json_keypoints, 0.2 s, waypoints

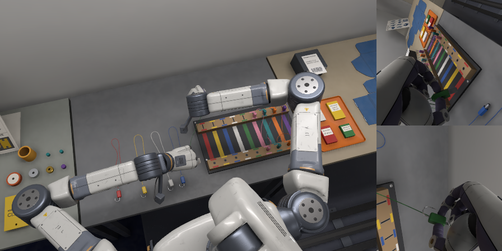R 570 -179 964, 3 -63 -78, 89 37 -26, 4, tips 17 33 106, 19 60 108, 7 44 67, -10 42 60, -22 41 54. L 377 -28 966, 40 -17 -90, 24 97 -8, 2, tips 17 -34 106, 18 -57 108, 7 -44 64, -10 -43 57, -22 -41 52. Base. Camera 44 86 1936, 43 -16 -89, -34 -94 0
{"right": {"points": [566.2, -104.1, 1057.5, 559.3, -183.6, 967.2, 580.7, -174.8, 960.9], "thumb": [17.1, 32.9, 105.6], "index": [18.5, 59.8, 108.1], "middle": [6.7, 44.1, 66.5], "ring": [-9.9, 41.7, 59.6], "little": [-21.6, 40.7, 54.0]}, "left": {"points": [328.3, -8.1, 1074.4, 379.2, -17.8, 965.6, 374.0, -39.2, 967.3], "thumb": [17.5, -33.6, 106.5], "index": [18.4, -57.2, 107.7], "middle": [6.6, -44.3, 64.1], "ring": [-10.2, -42.6, 57.0], "little": [-22.0, -41.5, 52.0]}, "base": [0.0, 0.0, 0.000]}

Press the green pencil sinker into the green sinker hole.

{"right": {"points": [555.9, -136.0, 1041.8, 549.5, -224.2, 960.0, 570.2, -218.4, 955.1], "thumb": [16.9, 33.8, 104.8], "index": [19.3, 56.6, 106.7], "middle": [6.7, 44.2, 65.2], "ring": [-10.0, 41.7, 59.0], "little": [-20.9, 40.7, 52.7]}, "left": {"points": [305.5, -58.9, 1062.8, 370.1, -75.3, 962.5, 364.7, -94.5, 964.1], "thumb": [17.8, -37.7, 104.8], "index": [19.2, -54.6, 106.5], "middle": [6.6, -44.3, 64.5], "ring": [-10.3, -42.1, 57.8], "little": [-21.6, -41.4, 51.6]}, "base": [0.0, 0.1, 0.000]}
